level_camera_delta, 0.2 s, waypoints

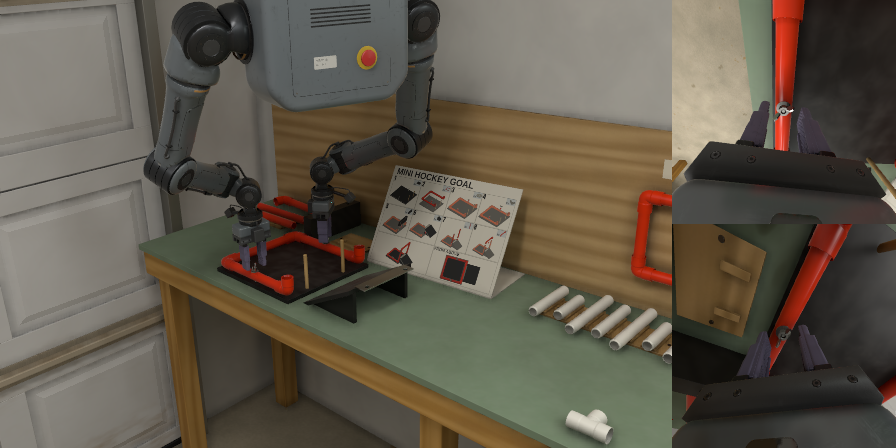R -66 807 2019, 0 100 0, -19 0 -98, 41. L -262 805 1828, 0 100 0, 81 0 58, 41. Base. Camera 873, -1 36 93, 100 4 0

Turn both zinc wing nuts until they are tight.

R500500500500449500500 L499500500500449500500 B500500500
